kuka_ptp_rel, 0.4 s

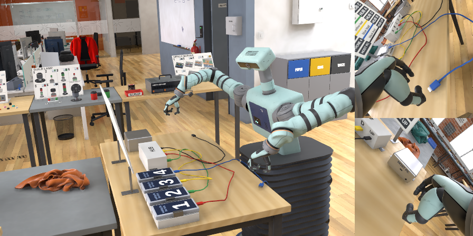R joints 87 104 -62 124 102 -74 70, 498 -331 131, 0 0 -100, 100 0 0, 14, tips 14 21 90, 14 58 91, 6 36 62. L joints 79 133 -82 128 148 -50 -38, 351 403 66, -4 3 -100, -70 71 5, 15, tips 14 -20 90, 14 -59 92, 5 -36 63. Torso joints 161. Base. Camera 1010 1603 696, -26 -92 -28, -96 28 -5

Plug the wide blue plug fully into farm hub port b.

R: PTP_REL {A1 -0.01, A2 0.06, A3 0.00, A4 0.04, A5 0.00, A6 0.05, A7 -0.02}
R: GRIP(13.8)
L: PTP_REL {A1 -0.88, A2 -1.27, A3 -2.55, A4 0.38, A5 -2.12, A6 3.75, A7 -2.17}
L: GRIP(15.0)
